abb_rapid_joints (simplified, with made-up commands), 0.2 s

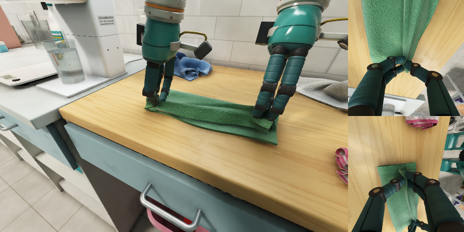R joints 91 26 -78 65 105 -94 -121, 456 -16 922, -32 1 -95, -95 3 32, 0, tips 0 -10 146, 12 6 148, -12 8 149. L joints 98 56 -98 108 -89 77 -99, 427 192 908, 1 18 -98, -98 -17 -4, 0, tips 0 5 144, 12 -9 145, -12 -9 146. Torso joints 486. Base. Head 25 35. Camera 188 37 1060, 74 35 -57, 42 -91 0
T_ROB_R: MoveAbsJ [91.3,25.6,-77.5,64.9,105.2,-93.7,-120.9], v10, fine, tool0;
T_ROB_R: g_MoveTo 0.0;
T_ROB_R: Set_thumb [0.0,-9.9,146.4];
T_ROB_R: Set_index [11.5,6.4,148.2];
T_ROB_R: Set_middle [-11.5,8.1,149.0];
T_ROB_L: MoveAbsJ [98.1,56.1,-97.6,107.9,-89.5,76.8,-99.2], v10, fine, tool0;
T_ROB_L: g_MoveTo 0.0;
T_ROB_L: Set_thumb [0.0,5.4,143.9];
T_ROB_L: Set_index [11.5,-9.5,144.8];
T_ROB_L: Set_middle [-11.5,-9.0,146.1];
Set_torso [485.9];
Set_base [0.0,0.0,0.0];
Set_head [25.1,34.9];

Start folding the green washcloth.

T_ROB_R: MoveAbsJ [91.5,26.4,-78.1,66.6,102.2,-91.1,-119.6], v60, fine, tool0;
T_ROB_R: Set_thumb [0.0,6.3,139.0];
T_ROB_R: Set_index [11.5,-7.6,141.9];
T_ROB_R: Set_middle [-11.5,-8.0,141.7];
T_ROB_L: MoveAbsJ [97.7,55.5,-97.6,106.1,-89.5,76.7,-100.4], v40, fine, tool0;
T_ROB_L: Set_thumb [0.0,-1.7,140.9];
T_ROB_L: Set_index [11.5,-4.7,143.2];
T_ROB_L: Set_middle [-11.5,-2.7,142.9];
Set_base [0.3,0.0,0.0];
